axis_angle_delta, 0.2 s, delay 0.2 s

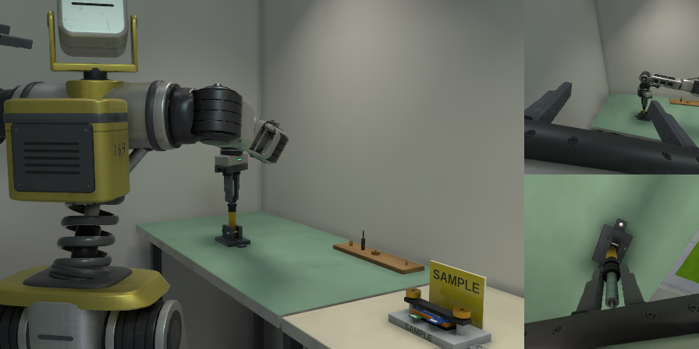R 590 -139 933, 0 0 -100, -95 30 0, 24. L 266 295 1347, 84 -54 -8, -53 -77 -34, 110. Base. Camera -925 -449 1188, 98 14 -12, 15 -99 0

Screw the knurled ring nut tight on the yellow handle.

right position: 0.0 0.0 0.0; rotation: 0.00 0.00 -1.00 29.1; gripper: 1.9
left position: 0.0 0.0 0.0
base: 0.0 0.0 0.0
